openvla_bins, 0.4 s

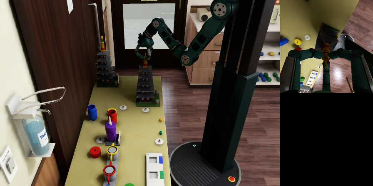R 37 -219 1642, 1 82 57, 99 8 -12, 17, tips 0 -18 136, 14 8 136, -14 8 136. Base. Camera 1808, -1 -82 -57

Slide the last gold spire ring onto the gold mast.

128 131 130 128 128 128 5 128 128 128 129 128 128 128 128 128 128 128 128
